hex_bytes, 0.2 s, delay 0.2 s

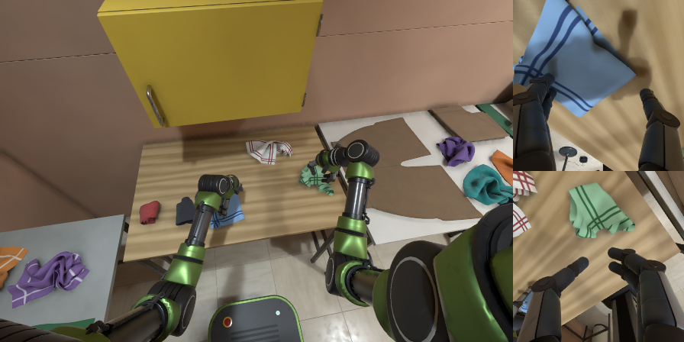R 251 724 495, -2 99 17, 88 10 -47, 28, tips 0 -23 146, 12 22 147, -12 22 147. L -104 837 439, 1 100 0, 52 0 86, 124, tips 0 71 146, 12 -69 147, -12 -70 148. Base. Head -9 54. Camera 1654, 0 82 58, 100 0 0

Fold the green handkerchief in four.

800800800800800800C778008008008008008008008008007FB80474880080080012D8008027EC8007E97F68007FF7F2800800800800800
